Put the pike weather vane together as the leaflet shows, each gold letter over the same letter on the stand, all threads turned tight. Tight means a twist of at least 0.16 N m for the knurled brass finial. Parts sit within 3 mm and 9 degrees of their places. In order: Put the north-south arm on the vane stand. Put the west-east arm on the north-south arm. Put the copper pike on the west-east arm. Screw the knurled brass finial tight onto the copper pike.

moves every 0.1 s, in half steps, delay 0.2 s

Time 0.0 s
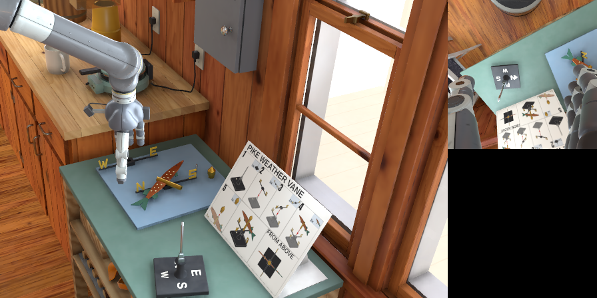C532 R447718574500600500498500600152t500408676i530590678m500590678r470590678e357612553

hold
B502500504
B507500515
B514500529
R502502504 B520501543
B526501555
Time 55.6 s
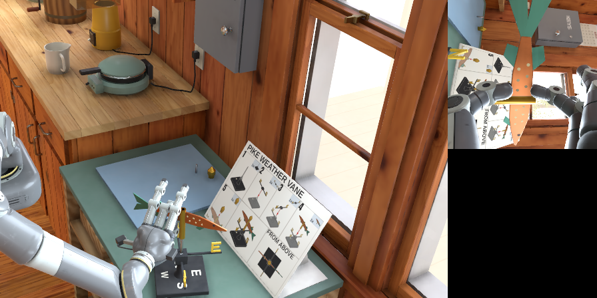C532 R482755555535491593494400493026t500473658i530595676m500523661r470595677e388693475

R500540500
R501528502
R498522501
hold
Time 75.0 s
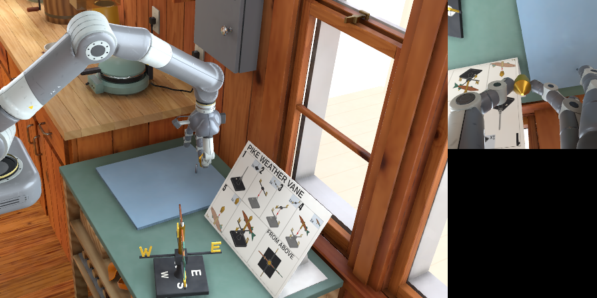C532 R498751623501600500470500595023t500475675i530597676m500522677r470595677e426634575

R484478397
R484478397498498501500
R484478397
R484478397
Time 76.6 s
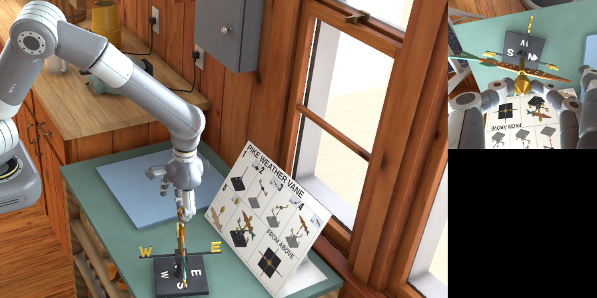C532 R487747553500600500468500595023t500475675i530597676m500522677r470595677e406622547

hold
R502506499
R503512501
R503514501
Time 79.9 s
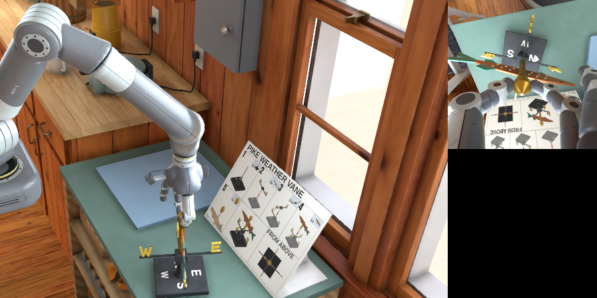C532 R487751553500600500477500597023t500475675i530597676m500522677r470595677e408623547

R498500501500596500500
R498500501500604500500
R498500501500606500500
R497500499500606500500
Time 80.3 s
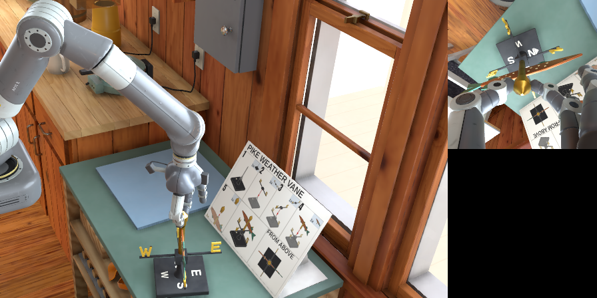C532 R487751554500600500544500590023t500475675i530597676m500522677r470595677e408622552

R497500499500606500500
R498500501500606500500
R498500501500606500500
R497500499500606500500e500500520
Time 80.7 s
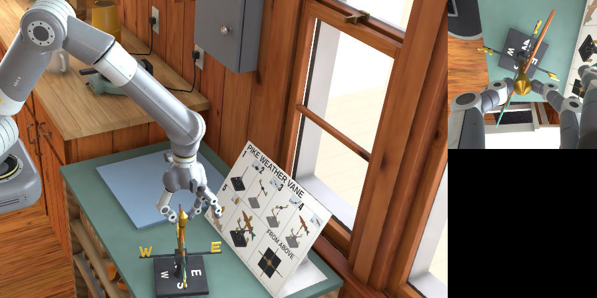C532 R487751554500600500595500530023t500476675i530597676m500522677r470595677e409621558

R497500499500604500500
R497500499500604500500
R497500499500606500500
R497500499500606500500
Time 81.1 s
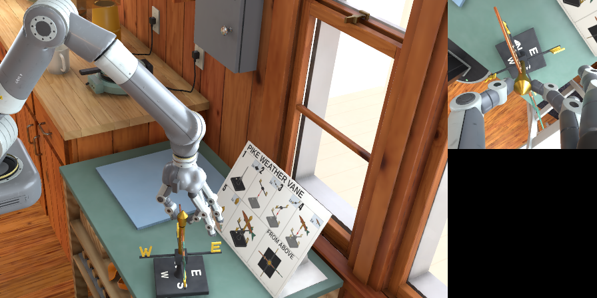C532 R487751554501600500588499452023t500476675i530597676m500522677r470595677e409621563

R497500499500606500500
R496500502500604500500
R496500502500604500500
R496500500500606500500
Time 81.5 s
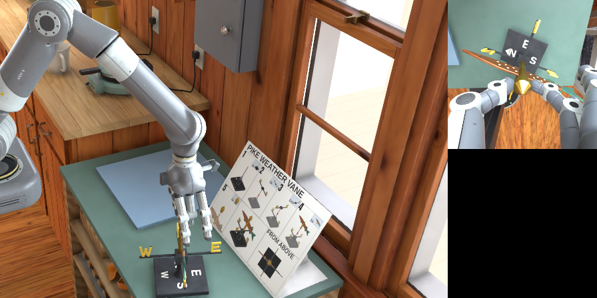C532 R487751553501600500526499403023t500476675i530597676m500522677r470595677e410622569

R496500500500606500500e503504521
R496500502502606499500
R496500502502606499500
R496500502500606500500
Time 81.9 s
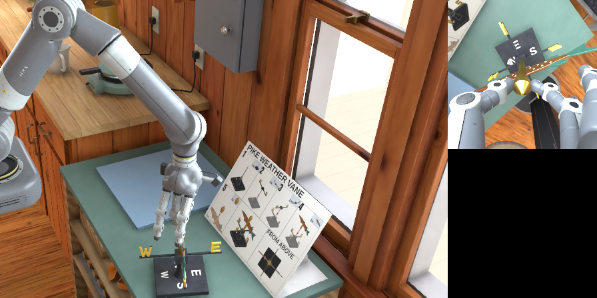C532 R487751553501600499457500410023t500475675i530597676m500522677r470595677e410622573

R498500501500604500500
R498500501500604500500
R498500501500606500500
R498500501502606499500
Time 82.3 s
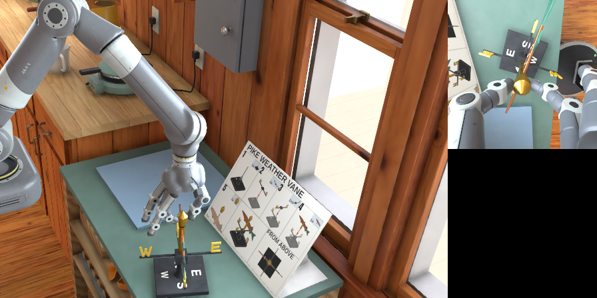C532 R487751553500600499403500478023t500475675i530597676m500522677r470595677e411624582

R498500501502602499500
R498500501500586500500e510520550
R498500501498566501500t500514495m500479492e512528565
R498500501500536500500t500505499m500493498e508524551
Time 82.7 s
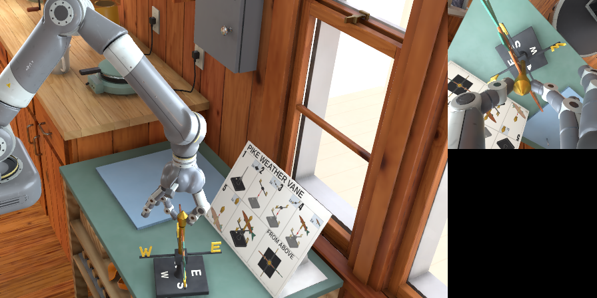C532 R487751553500600500414500551023t500475675i530597676m500522677r470595677e413628591

R498500501500512500500t500499500m500501500
Rt500498500m500502500
Rt500497500m500503500
hold
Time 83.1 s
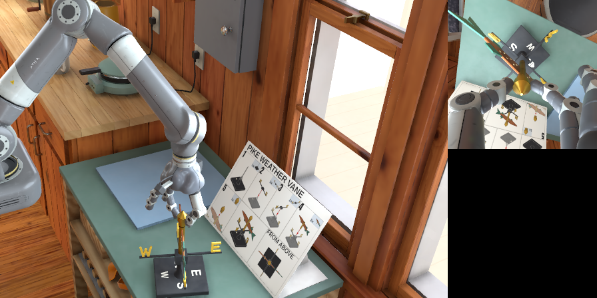C532 R487751554500600500424500565028t500473676i530597676m500524678r470595677e414631598

Rm500502500
hold
Ri500505497m500501500r500506497e502504510
R502498499500496500500i500516491m500502500r500517491e503508516
R502498499500474500500i500517490r500520488e501504506
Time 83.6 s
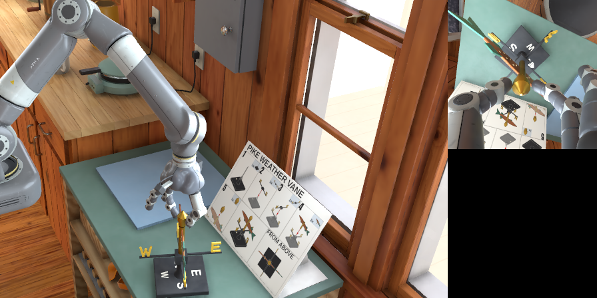C532 R487751554500600500423500564032t500471676i530597676m500526678r470595676e415631599

R500500500500446500500t500499500i500516490r500519487
R499500498500424500500i500511492r500513490
R499500498500412500500i500508493r500509493
R500500500500404500500i500506495r500505496e489474448
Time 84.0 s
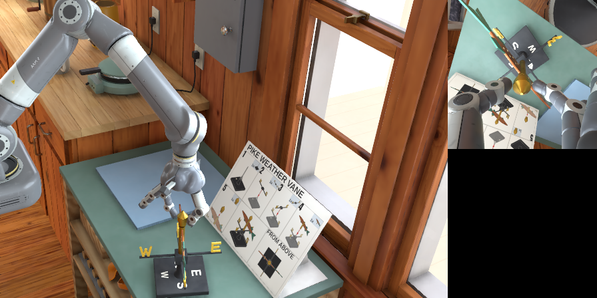C532 R487751554500600500408500540034t500470676i530617664m500528678r470617663e414630596

R501500502500398500500i500505496r500503497
R500498500500396500500
R500498500500396500500
R500500500500398500500i500501499
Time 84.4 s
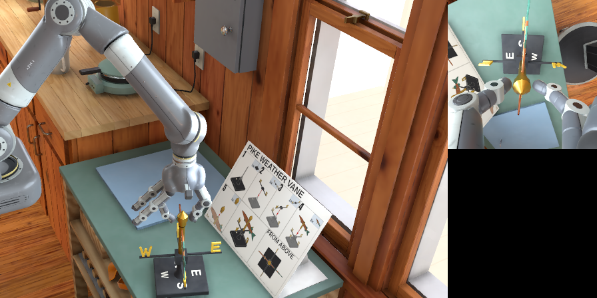C532 R487751553500600500406500465035t500470676i530624657m500528678r470624658e412626586

R500500500500398500500
R500500500500396500500
R500498500500396500500i500502498
R497498499501398502500
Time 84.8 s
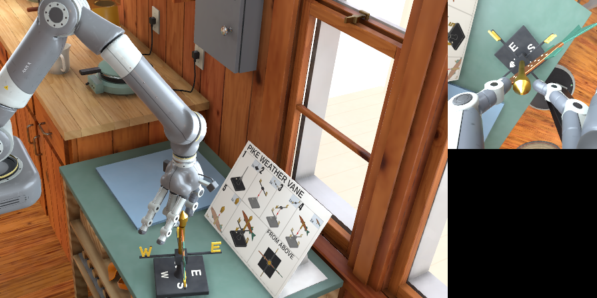C532 R487751553500600499460500408035t500470676i530623658m500528678r470624657e411623578

R498500501501396502500
R500500500500396500500
R500500500500398500500
R500500500500398500500
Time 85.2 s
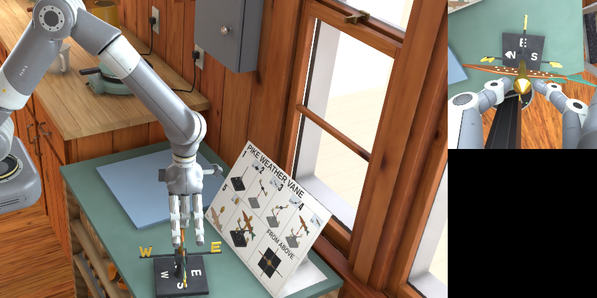C532 R487751554500600500539500408035t500470676i530623659m500528678r470624657e410622572

R500500500500396500500i500503497
R500500500500396500500
R500500500500396500500
R500500500500396500500
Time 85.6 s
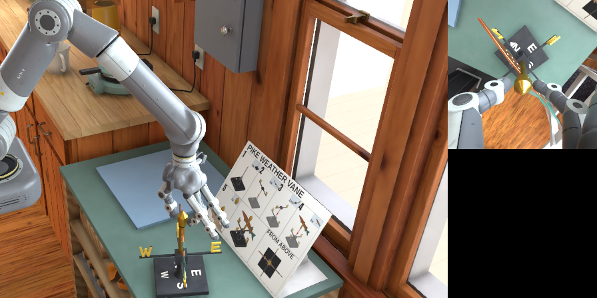C532 R487751554501600500593499464035t500470676i530623659m500528678r470624657e409621566

R499500498498398501500
R499500498498398501500
R500500500501396502500
R500500500501396502500
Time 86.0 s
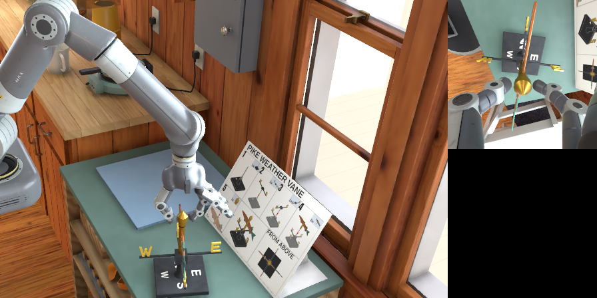C532 R487751553501600499591500542035t500470676i530622659m500528678r470624657e409621561

R500500500500396500500
R500500500500396500500
R500500500500396500500
R500500500500398500500
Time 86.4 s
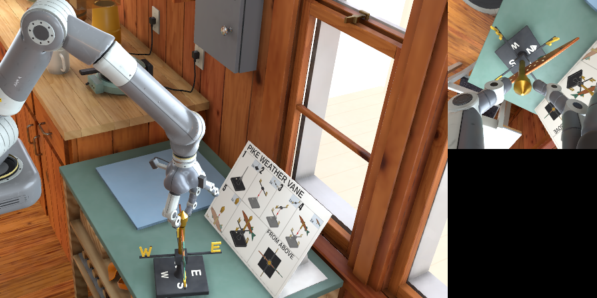C532 R487751554500600500531500595035t500470676i530622659m500528678r470624657e408622555

R500500500498398501500e497504470
R500500500498396501500
R500500500500398500500t500503500i500502498m500498500
R500500500500412500500t500505500m500496500
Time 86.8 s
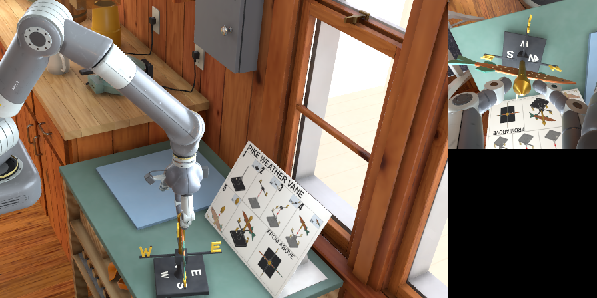C532 R487751554500600500463501593035t500470676i530622659m500528678r470624657e408622551

R500500500500430500500t500505500
R501500502500458500500t500505500i500503497m500496500
R500500500500486500500t500499500m500496500
Rt500503499m500497499r500500501
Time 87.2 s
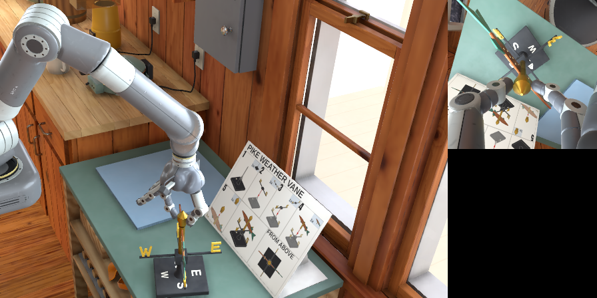C532 R487751553500600499412501548028t500473676i530621660m500525678r470624657e408623546

Rt500510496i500501499m500486495r500496503
R500500500500502500500t500518493i500497502m500477490r500493506
R500500500500522500500t500520492i500494505m500473488r500492506
R501498502500548500500t500519493i500493505r500492506
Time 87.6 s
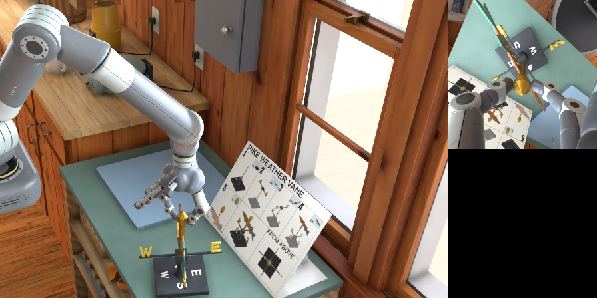C532 R487751553500600499410501543025t500474676i530620661m500523677r470622659e408623545

R499498503502574499500i500495503r500492506
R498498501502594499500i500496503r500492505
R500498500500604500500i500493504r500492505
R500498500500604500500r500492505
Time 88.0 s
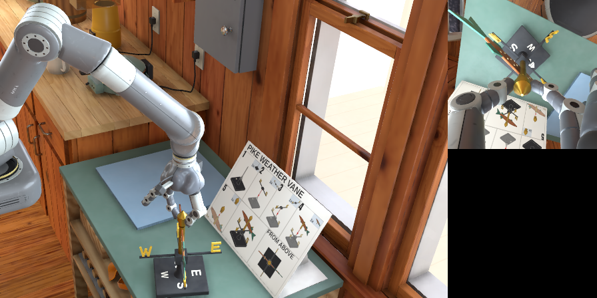C532 R487751553501600500436500577024t500475675i530610668m500522677r470612666e408622549

R500498500500604500500i500496502r500492505
R500498500500604500500i500495503r500492504
R500498500500604500500i500494503m500473489r500492504
R500498500500604500500i500495502r500493503
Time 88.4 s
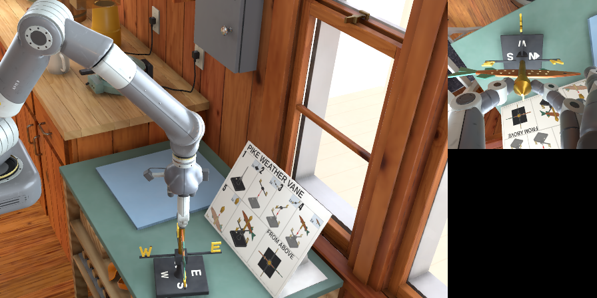C532 R487751553500600500512500599024t500476675i530604672m500522677r470603672e408622555

R500498500500604500500
R500498500499604498500i500497501
R499498498499604498500i500496502
R499498498500604500500
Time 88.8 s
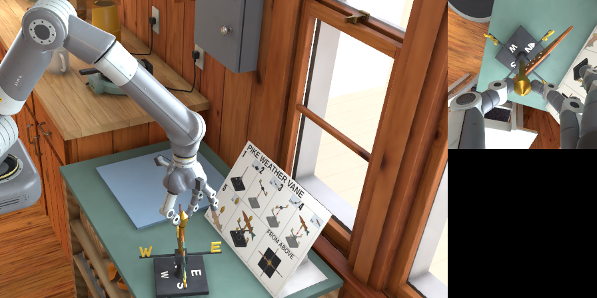C532 R487751554500600500580500560024t500476675i530598675m500522677r470595676e409621561

R499498498500604500500
R499498498500604500500
R499498498500604500500
R499498498500604500500
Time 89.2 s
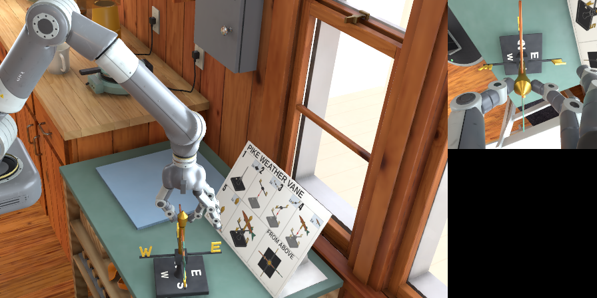C532 R487751554500600500600500494024t500476675i530595676m500523677r470595676e409621565

R497498499500604500500
R497498499500604500500
R497498499500604500500e500502520
R497498499500604500500
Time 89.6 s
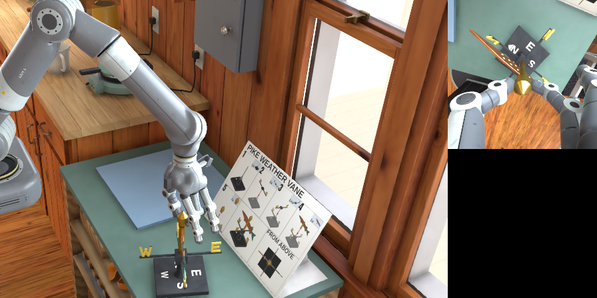C532 R487751554500600500556500417024t500476675i530594677m500523677r470595676e410622572

R497498499500604500500
R496498500500604500500
R496498500500602500500
R496498500500604500500
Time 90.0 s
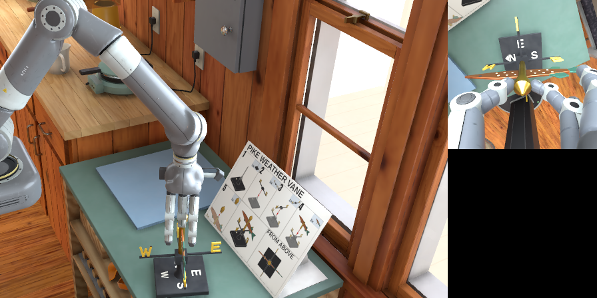C532 R488751553500600500479500402024t500476675i530594677m500522677r470595676e411623578

R496498502500604500500
R496498502500604500500
R496498502500604500500
R496498502500604500500
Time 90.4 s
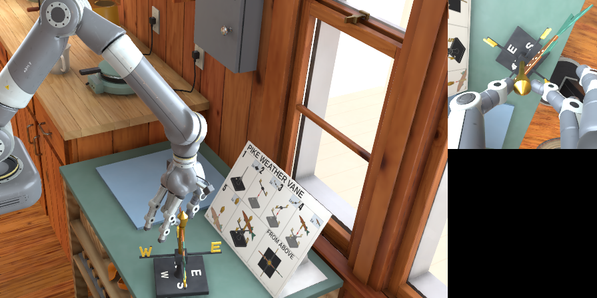C532 R487751553500600500415500447024t500475675i530594677m500522677r470595676e412626586

R498498501500604500500
R498498501500602500500e507516539
R498496501500588500500
R498498501500570500500t500516495m500477491e508526547
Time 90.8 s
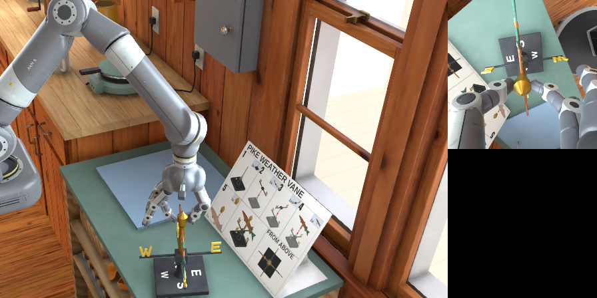C532 R487751553500600500403500525024t500475675i530594677m500522677r470595676e414630595

R498498501500542500500t500507498m500490497e508528547
R498496501500516500500t500499500m500501500e504518529
Rt500498500m500502500
R500498500t500498500m500503500
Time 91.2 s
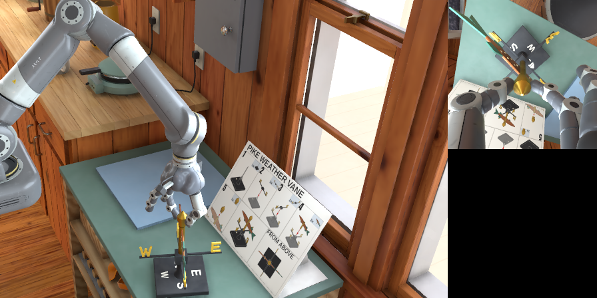C532 R487751553500600500423500564025t500475676i530594677m500523678r470595676e416635603

Rt500498500
Ri500502499r500502499
hold
Rt500499500i500515492m500501500r500513493e502504508
R500502500500498500500t500499500i500517491m500502500r500520489e502510514
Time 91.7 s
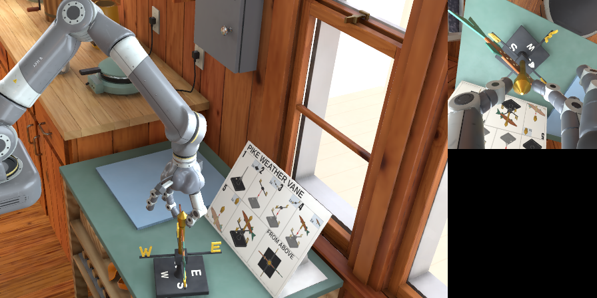C532 R487751553500600500424500564031t500472676i530595676m500526678r470595675e416635603

R500502500500478500500t500499500i500516490r500517490e502506508
R500502500500452500500t500499500i500514490r500515489
R500500500500428500500i500512490r500510492
R499500498500410500500i500509493e487466449
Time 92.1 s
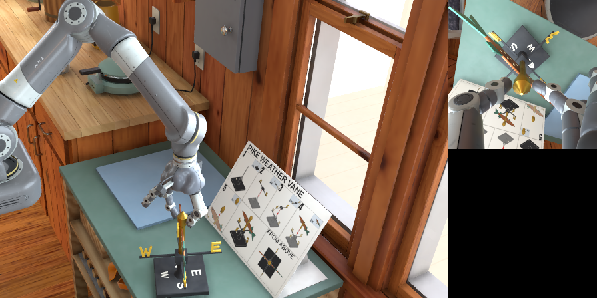C532 R487751554500600500416500554034t500471676i530613666m500527678r470614665e416635604

R500498500500402500500i500505496r500504497
R500498500500398500500r500503498
R500500500500396500500
R500500500500396500500
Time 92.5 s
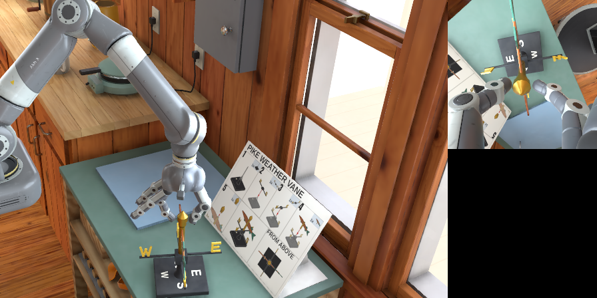C532 R487751553500600500401500488034t500470676i530625657m500528678r470623658e414629593

R500498500500396500500
R500498500500398500500
R500500500500398500500
R500500500500396500500
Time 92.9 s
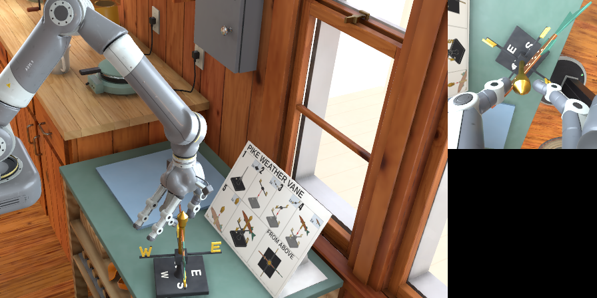C532 R487751553500600500441500419034t500470676i530624657m500528678r470625657e412625584

R498500501500396500500
R498500501500398500500
R500498500501398502500
R500500500501396502500
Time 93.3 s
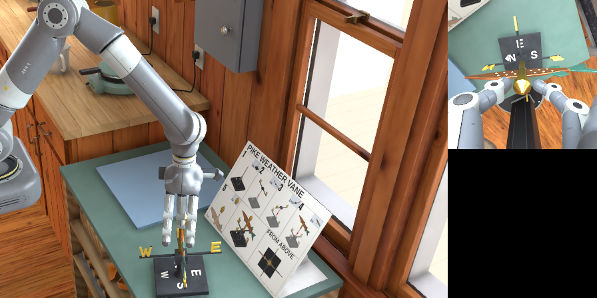C532 R487751554501600499517499402034t500470676i530624657m500528678r470625657e411623577

R500500500500396500500
R500498500500396500500
R500498500500396500500
R500500500500398500500
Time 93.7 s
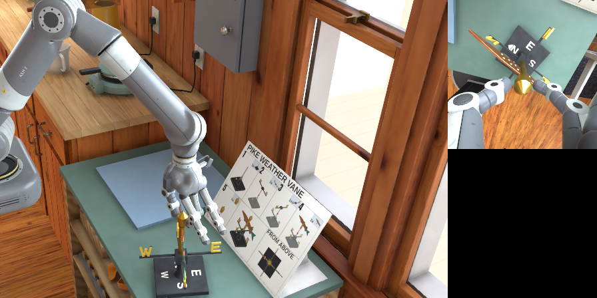C532 R487751554500600500583499445034t500470676i530624657m500528678r470625657e410622570

R499502498500398500500
R499500498498396501500
R500500500498396501500
R500500500500398500500
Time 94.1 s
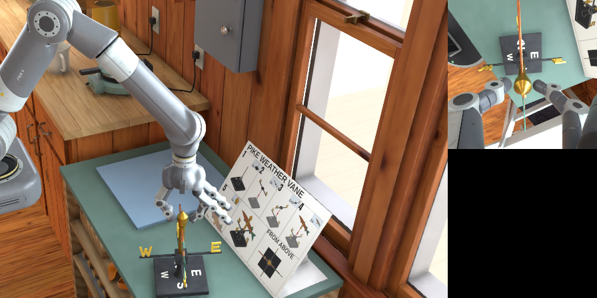C532 R487751553501600500598499521034t500470676i530624657m500528678r470625657e409621565

R500500500501398502500
R500500500501396502500
R500500500500396500500
R500500500500396500500
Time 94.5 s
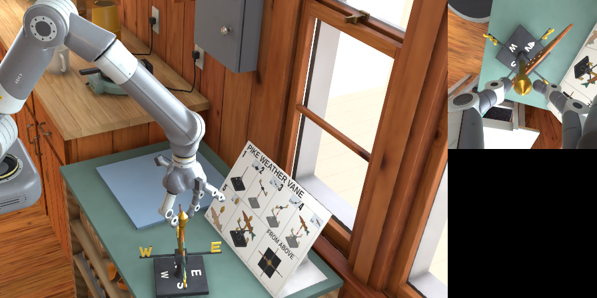C532 R487751553500600500552500585034t500470676i530624657m500528678r470625657e409622559

R500500500500396500500
R500500500500398500500
R500500500500398500500
R500500500500396500500t500502500m500499500
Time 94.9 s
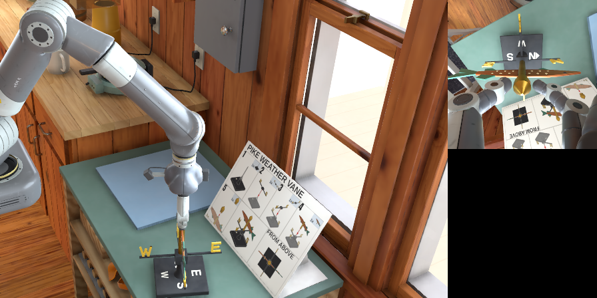C532 R487751553500600500484500599034t500470676i530624657m500528678r470625657e408622555

R500500500500408500500t500506500m500496500
R500500500500428500500
R500500500500456500500t500506500m500496500
R500500500500484500500t500500499m500496500
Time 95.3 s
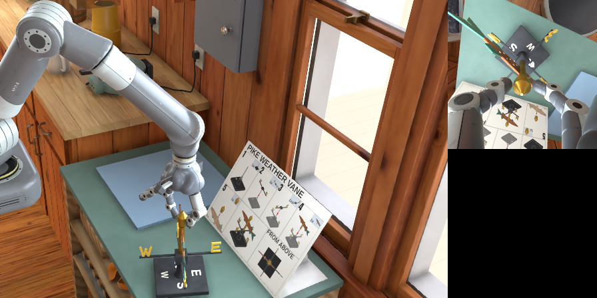C532 R487751553500600500420500560031t500472676i530624657m500527678r470625657e408622550

R499500503t500503499m500498500
Rt500510497i500498502m500487496r500496504
Rt500518494i500494505m500477491r500493506
R500500500500520500500t500521492i500491508m500473488r500493506
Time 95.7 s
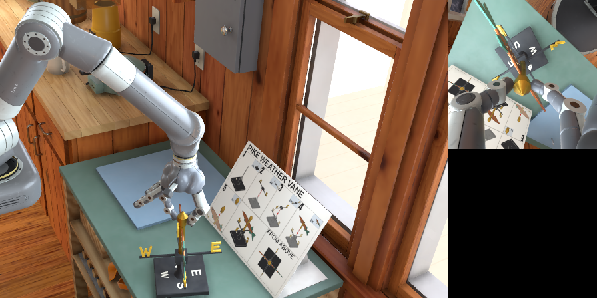C532 R487751553500600500409500542027t500474676i530624657m500524678r470625657e408623548

R498498501500546500500i500492507r500492506
R498498501500572500500t500521492i500492506m500472488r500492506
R498498501500592500500i500493505r500492506
R498498501500602500500i500495503r500492505
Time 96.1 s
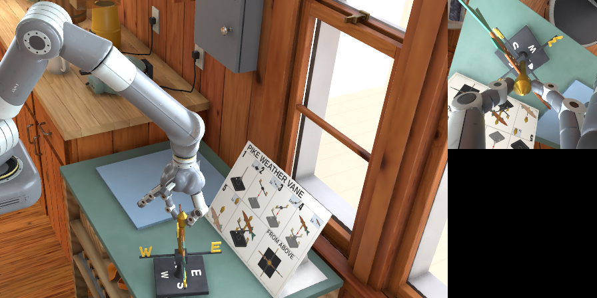C532 R487751553500600500422500563023t500476676i530616665m500522678r470615665e408622551

R500498500500606500500r500492505
R500498500500606500500
R500498500499604498500t500520492i500504497r500493504
R500498500499604498500
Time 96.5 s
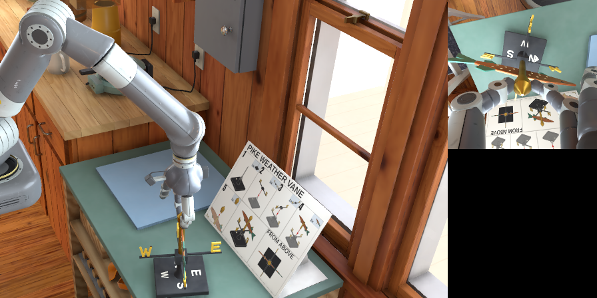C532 R487751553500600500490500599023t500476676i530603673m500522678r470606671e409622556

R500498500500604500500
R500498500500604500500
R500498500500604500500r500498501
R500498500500604500500
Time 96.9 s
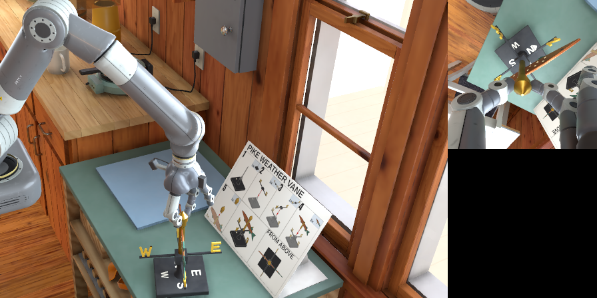C532 R487751554500600500565500576023t500476676i530602674m500522678r470600674e409622562

R499498498500604500500
R499498498500604500500
R499498498500604500500
R499498498500604500500
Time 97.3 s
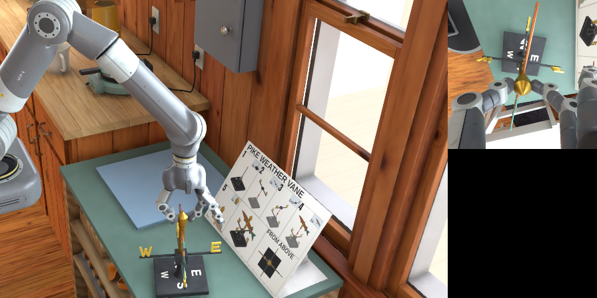C532 R487751554500600500600500506023t500476676i530602674m500523678r470599675e410622568

R497498499500604500500
R497498499499602498500e500500520
R497498499500604500500
R497498499500604500500
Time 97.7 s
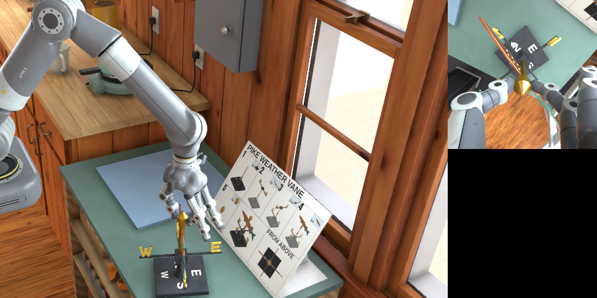C532 R487751554500600500573500432023t500476676i530602674m500522678r470599675e411622573

R497498499500604500500
R497498499500604500500
R497498499500604500500
R497498499500604500500
